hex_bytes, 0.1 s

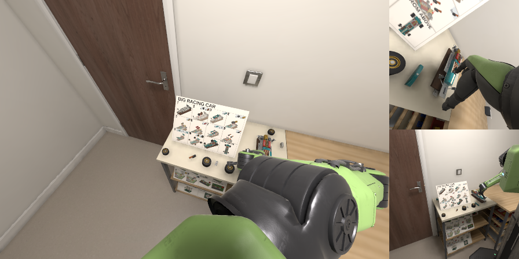R 319 688 302, 45 87 -21, 42 0 91, 62, tips 15 -6 125, 15 99 125, 6 43 74, -10 40 66. Base. Head -38 52. Camera 811, 0 79 61, 100 0 0

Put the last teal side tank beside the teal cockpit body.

8008008008008008005A58008008008008008008008008008008008007D67FF869800800
